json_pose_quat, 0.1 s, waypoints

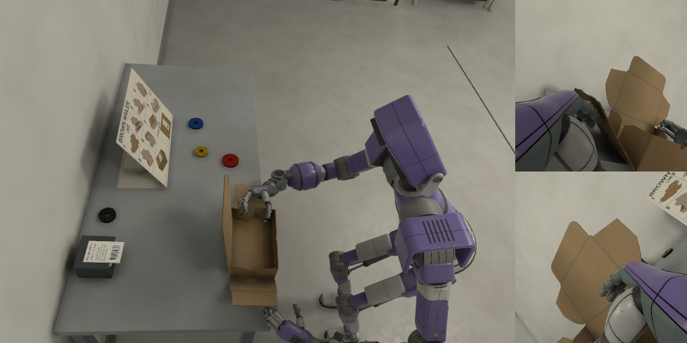R 532 -83 879, 4 100 2, 95 -5 29, 74, tips 15 2 124, 21 91 125, 4 92 125, -13 92 121. L 453 239 825, 19 -92 -33, -92 -5 -39, 85, tips 15 3 124, 21 -97 126, 4 -97 125, -13 -97 121. Base. Camera 684 690 2054, -11 -63 -77, -99 4 11
{"right": {"position": [0.532, -0.083, 0.879], "rotation": [0.411, -0.430, -0.555, -0.582], "gripper": 0.074, "thumb": [0.015, 0.002, 0.124], "index": [0.021, 0.091, 0.125], "middle": [0.004, 0.092, 0.125], "ring": [-0.013, 0.092, 0.121]}, "left": {"position": [0.453, 0.239, 0.825], "rotation": [0.261, 0.510, -0.636, 0.516], "gripper": 0.085, "thumb": [0.015, 0.003, 0.124], "index": [0.021, -0.097, 0.126], "middle": [0.004, -0.097, 0.125], "ring": [-0.013, -0.097, 0.121]}, "base": [0.000, 0.000, 0.000]}

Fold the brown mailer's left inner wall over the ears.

{"right": {"position": [0.532, -0.082, 0.877], "rotation": [0.412, -0.429, -0.553, -0.584], "gripper": 0.075, "thumb": [0.011, 0.001, 0.124], "middle": [0.004, 0.091, 0.125], "ring": [-0.013, 0.091, 0.122]}, "left": {"position": [0.466, 0.238, 0.838], "rotation": [0.239, 0.475, -0.688, 0.494], "gripper": 0.079, "thumb": [0.015, -0.002, 0.125], "index": [0.021, -0.095, 0.126], "middle": [0.004, -0.096, 0.125], "ring": [-0.013, -0.094, 0.121]}, "base": [0.000, -0.001, 0.000]}
